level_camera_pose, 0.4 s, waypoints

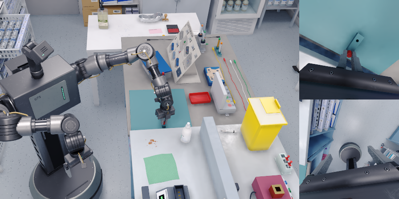R -279 1279 781, 0 100 0, -74 0 -68, 110. L 144 1487 1243, 0 100 0, 92 0 40, 14. Base. Camera 1532, 3 72 69, 100 -4 0
R430820445500600500426500432110 L536872561500600500592500540014 B500500500

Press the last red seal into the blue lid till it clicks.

L535859566500600499591500541000
